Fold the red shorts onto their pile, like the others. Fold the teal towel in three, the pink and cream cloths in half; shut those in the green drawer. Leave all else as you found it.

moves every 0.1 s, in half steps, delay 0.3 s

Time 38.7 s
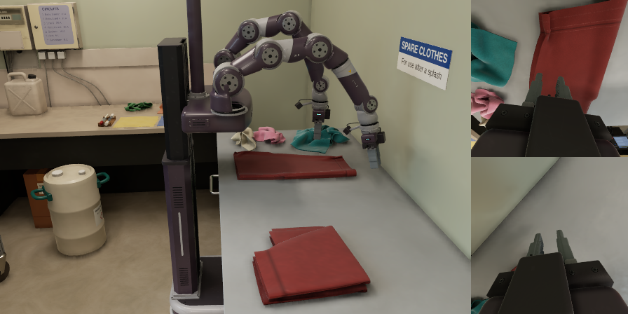C523 R628657604522597488452500412030e567550609 L587654675500600500477500403030e554536684

hold
hold
hold
hold
R496498505500494500532 L500500500500504500532
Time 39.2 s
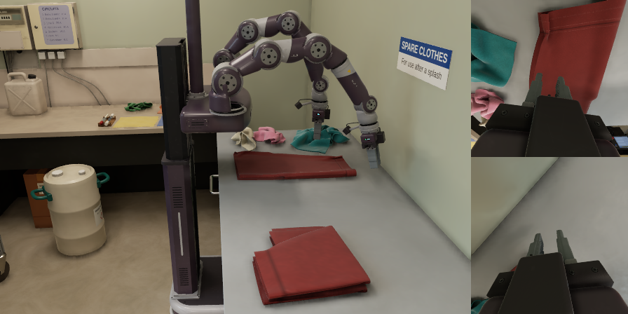C523 R628657604523597488453500412030e567551609 L587654675500600500477500403030e554536684

R496502509499486502500 L504502500500510500500
R495504515500476504500 L509506500499514502500
R492504521500470504500 L511508501497518501500
R492504523500466504500 L511508501497520501500
R492504523500466504500 L512506499499520502500
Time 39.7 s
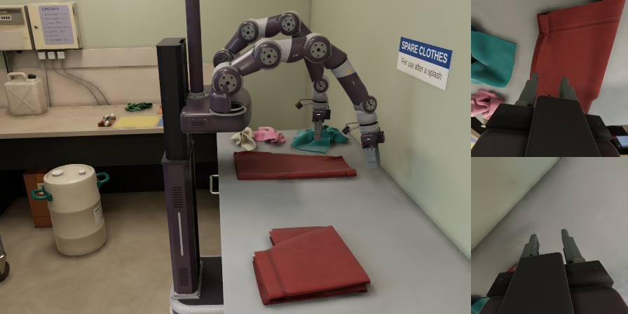C523 R628657606522597489459499409062e567551610 L588655675500600500472500404062e555538684

R491504520499468506500 L512506499499520502500
R491504520499468506500 L512506499497520501500
R492504521500466504500 L511508501497518501500
R490506522500466504500 L511506501497518501500
R490506522500468504500 L511506501499520502500
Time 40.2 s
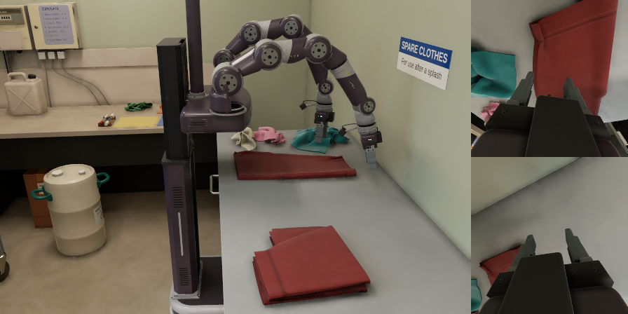C523 R626659611520598495489497401062e567551611 L592657675497600499455498411062e557541685

R491504520500468504500 L512506499499520502500
R491504520499468506500 L512508499499520502500
R491504520497468505500 L512508499497520501500
R491504520500466504500 L512508499497520501500
R491504520500466504500 L512506499497520501500
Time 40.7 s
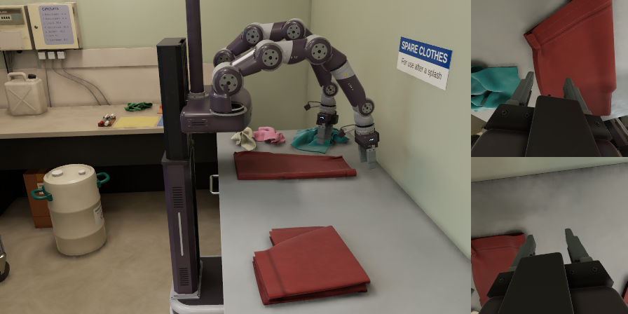C523 R624661617516599500520497402062e568553613 L595660675495600498440496420062e559545685

R491504520500468504500 L511506501499520502500
R491506520499468506500 L511506501499518502500
R491506520499468506500 L509508500497518501500
R491504520500468504500 L512506499498520499500
R491504520500466504500 L512506499499520502500
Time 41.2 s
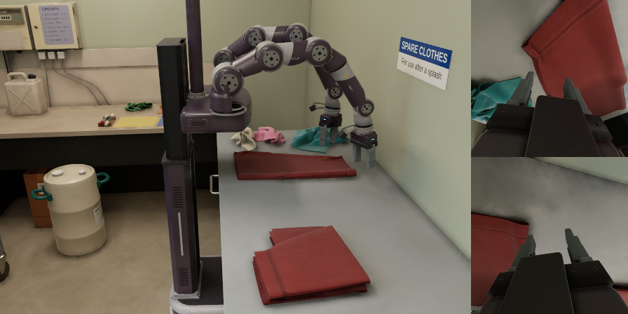C523 R622663622511599503549498413062e568555615 L599662674493600498426493433062e562550685

R491504520500466504500 L512506499499520502500
R491504520500468504500 L511508501497520501500
R489504519497468505500 L512508499497520501500
R489504519497468505500 L512508499497520501500
R491504520500468504500 L511506501497518501500
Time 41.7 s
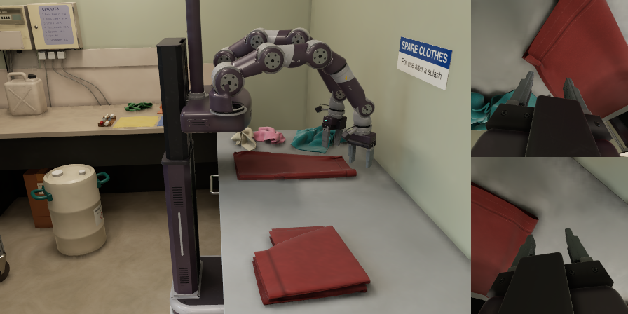C523 R620664627505600505574500433062e569557617 L602664674490600498415491448062e564554685

R491506520500468504500 L511506501499518502500
R491506518500466504500 L512506499500520500500
R491504518500466504500 L512506499498520499500
R490504517500468504500 L511508501497520501500
R490504517499468506500 L511508501499520502500
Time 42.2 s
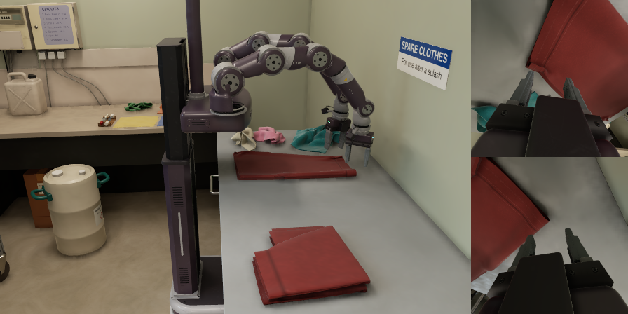C523 R618666633498600504592504461062e569561621 L606667674488599499406489467062e565560685

R489504519499468506500 L512506499499520502500
R491504520500468504500 L512506499497520501500
R492504516500468504500 L511506501497518501500
R491504514498474504500 L508506502500514500500
R493502510499482502500 L504504500500512500500
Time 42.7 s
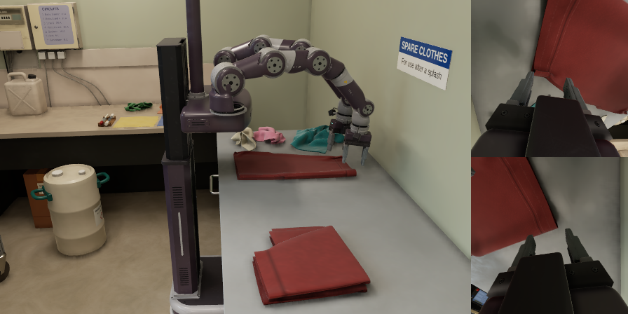C523 R615668638492600502599508488062e569565624 L609669674486599499402486484062e567566685

R496500505499490502500
hold
L498498499
hold
hold
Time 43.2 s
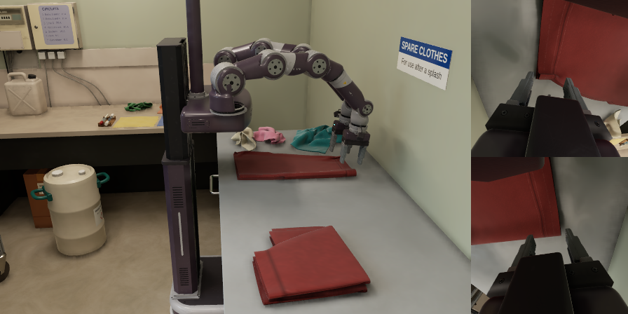C523 R614669640489599500599511506062e569567626 L611670674486599500401486494062e567569685

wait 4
R499504502501500498492 L497504501500500500492
R501510503 L496512500
R501518503500500500500 L494518499
R501524503 L494522499
R499528502 L496524500
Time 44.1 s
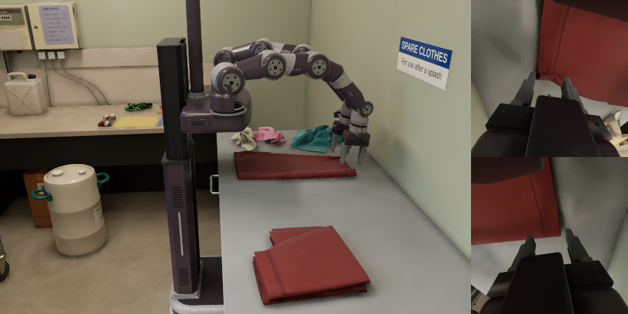C523 R615670641490599500599510506054e569568626 L611672674486599500401486494054e567570685

R497528501 L497524501
R497528501 L497524501
R497526501 L497522501
R498522499 L496518500
R498516499 L498512499
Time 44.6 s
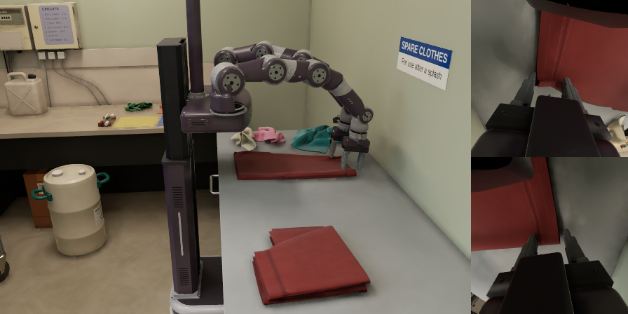C523 R615678641489599500599511506054e569577627 L611679674486599500401486494054e568576685

L498504499
hold
hold
hold
R498502499 L497502501
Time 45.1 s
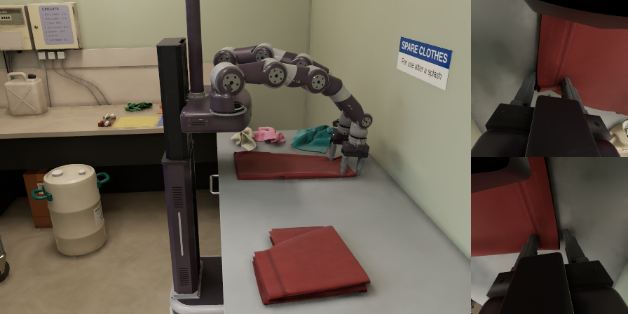C523 R615681641489599500599511506054e569581627 L611681674486599500401486494054e568579685

R498504499 L497504501
hold
hold
R496502500500500500494 L494504499500500500494
R491502500 L491504500
R489502499 L488502501500500500494
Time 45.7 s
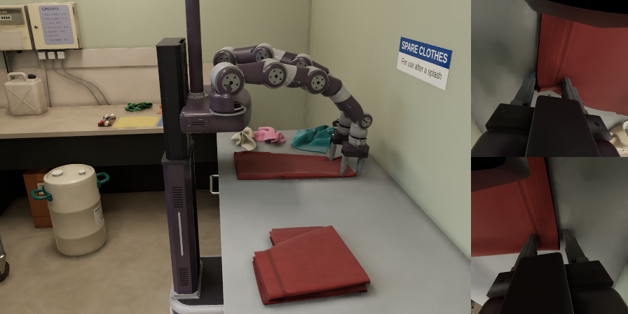C523 R615682641489599500599511506054e569581627 L611681674486599500401486494051e568579685

R489502499501500498494 L487502500
R487502499 L487502500499500502494
R489502499500500500494 L487502500
R489502499 L489502499502500501494
R487502499500500500494 L489502499
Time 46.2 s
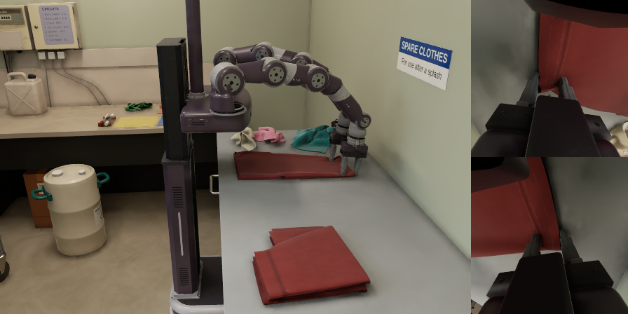C523 R614682641490599500599510506042e569579627 L609682674486599499401486494036e567577684

R487502499 L489500499500500500494
R487502499500500500494 L487502500
L491502500499500502494
R496502500500498500494
L497502501500500500494
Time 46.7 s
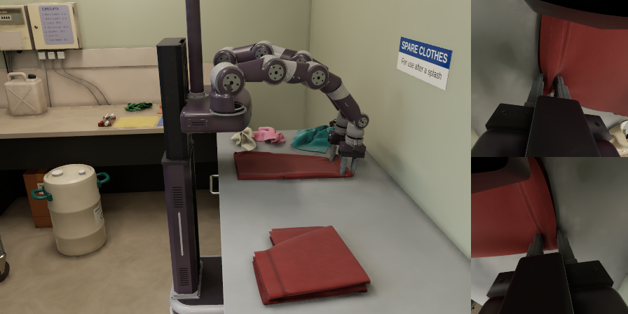C523 R612682641490599500599510505026e569577627 L607682673486599500401486494025e567575684

R496502498500500500494
L497502501501500498494
R498504499500500500495
L500504500500500500496
R498502499500500500496
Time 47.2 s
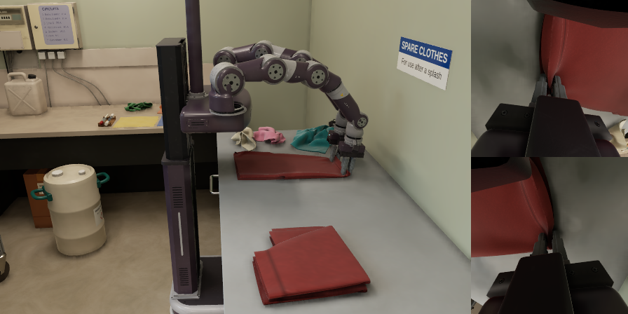C523 R611682641489599500599510506015e569576627 L607681673486599500401486494013e567575684

L499504502500500500496
R499504497500500500497
R498502499 L497500501501502498490
R495488497500500496500 L496488500501502494500
R490472498500500491500 L491474500502500492500
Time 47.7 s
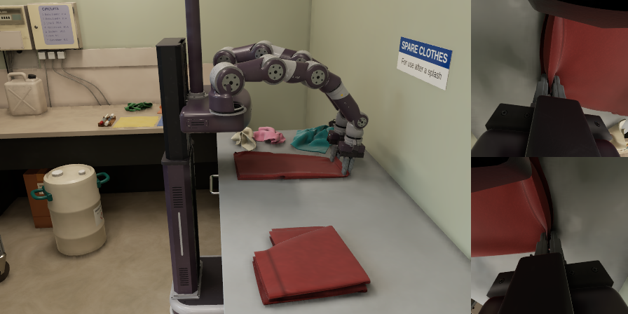C523 R611682641489599501599511506007e569577627 L607681673485599499401485494012e567576684

R485450499499500488500 L487452500501500487500
R480432500498498486500 L482434500500500482500
R478426499499498484500 L480426500500500480500
R478426499501500485500 L481428498502500481500
R480426500500500487500 L485430499501500483500
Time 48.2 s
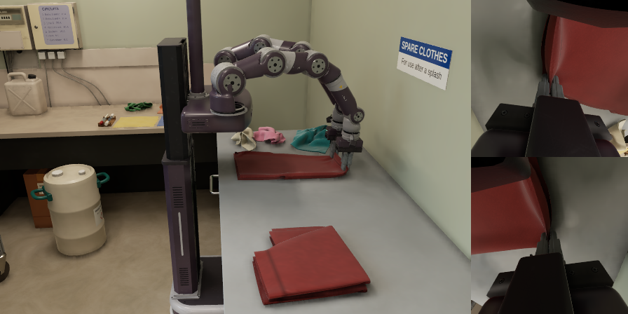C523 R609672641497600501600503506006e567561628 L605673673495600499400495494008e564561684

R480428500500500487500 L485430499501500485500
R480428500499500488500 L483428499501500487500
R480428500500500491500 L483428499501500489500
R480426500500500491500 L483430499502500492500
R479426497500500491500 L483430499502500492500
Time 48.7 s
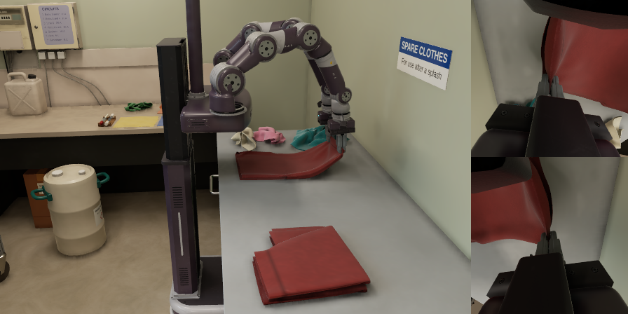C523 R604653641511599501599488506006e558539627 L600654673511599500401511494008e555539683

R479428497499500493500 L485430499500500491500
R480428500499500493500 L485430499500500491500
R480428500500500491500 L483430499502500490500
R480430500500500491500 L483432499502500490500
R483440499501500494500 L487444499501500494500
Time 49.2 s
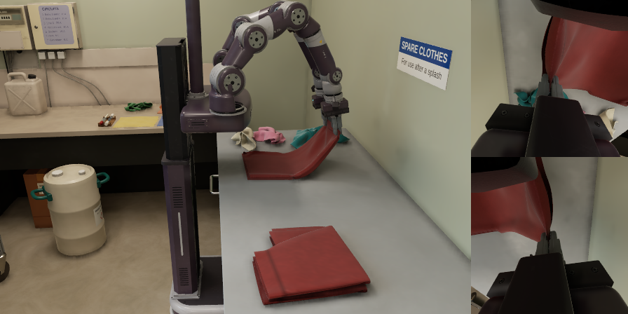C523 R598632641521598501598479506006e546523625 L595633673521598500402521494007e543524685

R489456499500500496500 L492460498500500496500
R496478498 L496478498
L500492500
hold
hold
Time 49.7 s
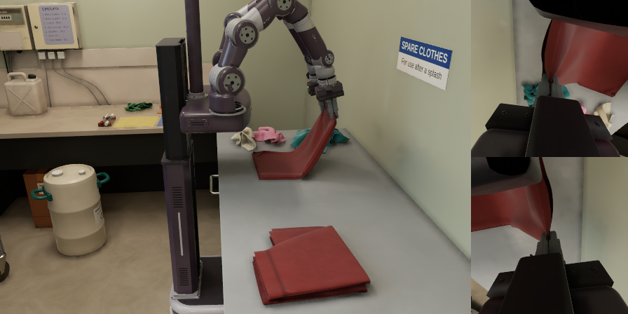C523 R595620640526597502596474506006e536514623 L593623672526597501403526494007e534515686

hold
L496496500501500498500
hold
hold
hold
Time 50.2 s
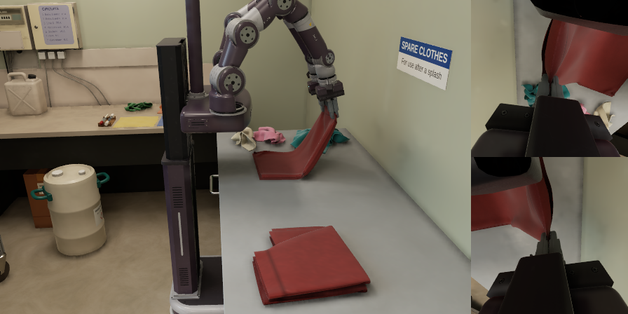C523 R595620640525597502597475506006e536514623 L593623672526597501404526494007e534515686

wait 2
R496484500499500497500 L497484501501500498500
R493466501500500496500 L496468500
R489448499501500494500 L489448499500500496500
R487438499501500494500 L487436499501498494500
R487432499500500496500 L490430498501498494500
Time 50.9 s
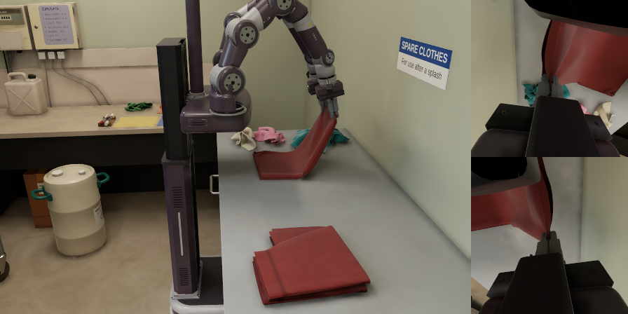C523 R595617640527596502596473506006e534512622 L593620672526597501404526494007e532514687

R490432498500498496500 L492432498501500494500
R493434497499498493500 L493432497501500494500
R494434495499500493500 L491432496501498494500
R492434494500500496500 L491432496501498494500
R494432495501500494500 L491432496501498494500
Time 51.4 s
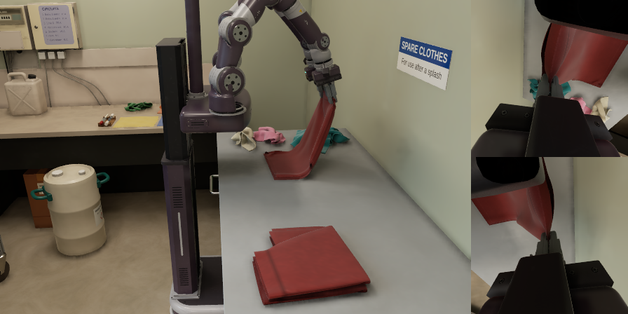C523 R593602640532595503595468507006e522504618 L590604672531595502405531494007e520505690

R496434494501498494500 L494432495501498494500
R498432495501498494500 L494432493501498494500
R498434490499498493500 L494434490502498492500
R499434488499496493500 L493434488502496492500
R498434486501496494500 L494434484502496492500
